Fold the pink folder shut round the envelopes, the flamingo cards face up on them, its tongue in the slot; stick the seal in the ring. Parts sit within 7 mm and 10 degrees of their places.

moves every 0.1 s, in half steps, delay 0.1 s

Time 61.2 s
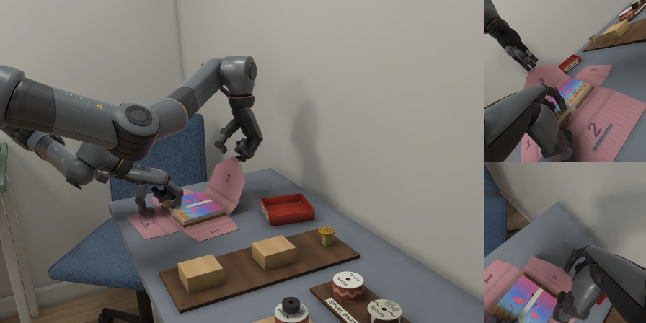C519 R486604544448580470569560540023t517519608i526573609m506544575r487540566e439563479 L440629528519598503404519482024t517482608i527425609m506456575r487460567e341588585

R543570527517498471500
R533576519519500467500 Li500498503
R522572513521500467500
R512564508521500467500
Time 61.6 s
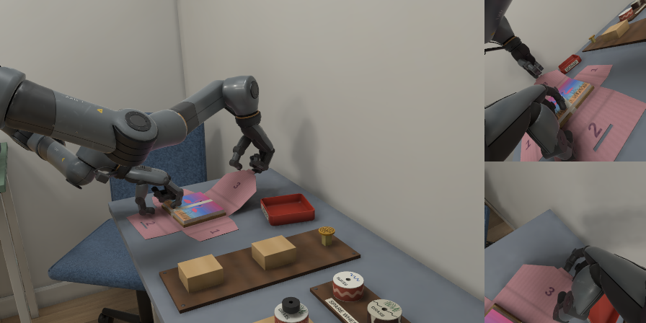C519 R495619549466592480580539546024t517519608i526574609m506544575r487540566e436570475 L440629528519598503404519482024t517482608i526426609m506456575r487460567e341588585

R504552506521498467500
R500540502521498467500
R498530500521500467500
R496524500521500467500
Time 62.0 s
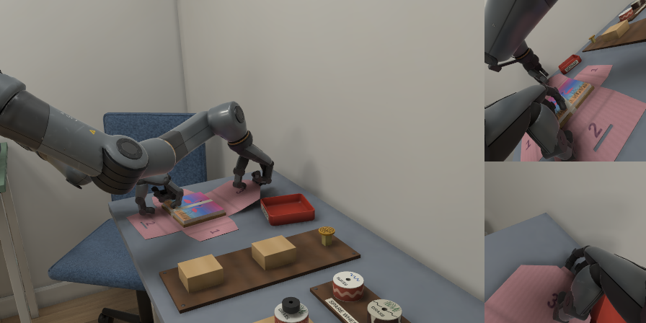C519 R497629550490599494586512550024t517519608i526574609m506544575r487540566e431580463 L440629528519598503404519482024t517482608i526426609m506456575r487460567e341588585

R496518500517500471500
R498516502513500478500
R496514502510498486500t500499501i500498499 Li500497503
R492508498506498492500t500499501
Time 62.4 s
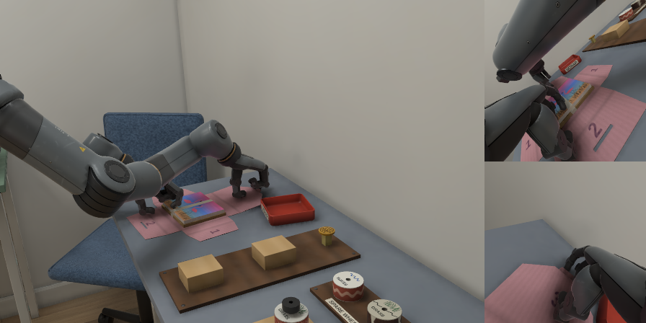C519 R497632550509599505586490550024t517519607i527575609m506544575r487540566e426585457 L440629528519598503404519482024t517482608i526426609m506456575r487460567e341588585

R492504494e497502484
R492506492t500498501
R494508494496500504500
R494510494494500508500t500497501
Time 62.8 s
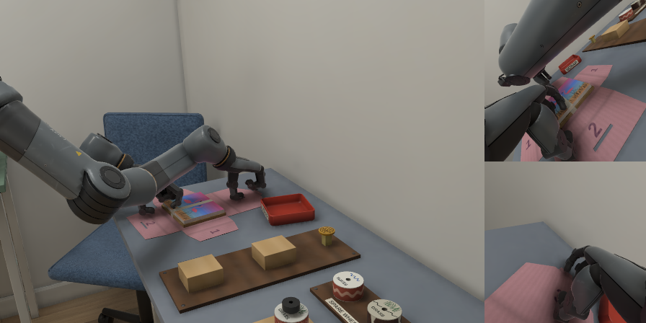C519 R495632549511599507585487550022t517520607i526574609m506544575r487540566e426585454 L440628528519598503404519482024t517482608i526426609m506456575r487460567e341588585

R494510496494500510500
R496510496494502510500t500496501
R498508496494502508500
Rt500496501
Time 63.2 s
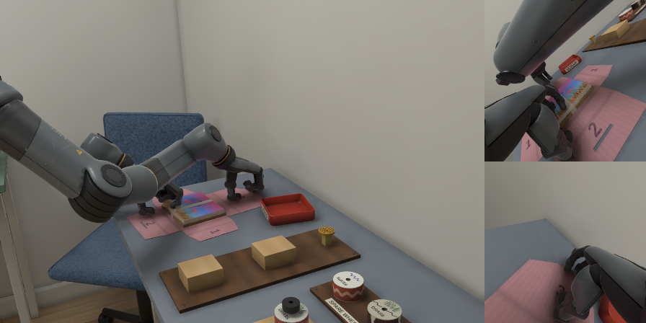C519 R493632549505600503586495550023t517519607i526574609m506544575r487540566e427584456 L440628528519598503404519482024t517482608i526426609m506456575r487460567e341588585

hold
Li500498502
hold
R506496500498500504500
R510476502494500510500
